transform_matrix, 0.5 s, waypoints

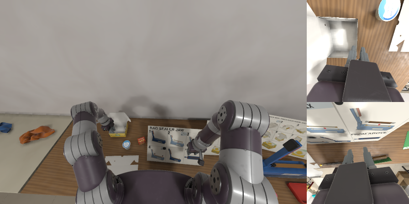R 287 -245 964, 6 2 -100, 6 -100 -2, 34. L 475 355 894, -1 -17 -99, -99 11 -1, 16. Base. Camera 26 2 1673, 72 2 -69, 2 -100 0
right matrix: 0.996 0.061 0.057 0.287 0.060 -0.998 0.019 -0.245 0.058 -0.015 -0.998 0.964; gripper: 0.034
left matrix: -0.110 -0.994 -0.012 0.475 -0.980 0.111 -0.167 0.355 0.167 -0.007 -0.986 0.894; gripper: 0.016
base: 0.000 0.000 0.000

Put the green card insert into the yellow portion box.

right matrix: 0.976 0.069 0.207 0.239 0.065 -0.998 0.026 -0.423 0.208 -0.012 -0.978 0.928
left matrix: -0.642 -0.761 -0.087 0.469 -0.753 0.648 -0.113 0.214 0.143 -0.007 -0.990 0.909
